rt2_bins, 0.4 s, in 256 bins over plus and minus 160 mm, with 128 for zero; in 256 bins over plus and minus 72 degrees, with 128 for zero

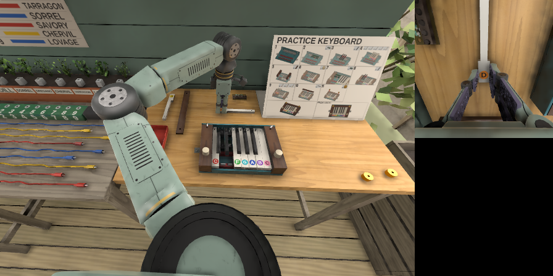R 774 -34 26, 0 0 -100, -100 1 0, 22. Base. Camera 231 3 495, 62 2 -78, 4 -100 0

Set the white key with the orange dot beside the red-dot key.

0 126 128 137 128 128 130 255 128 128 128
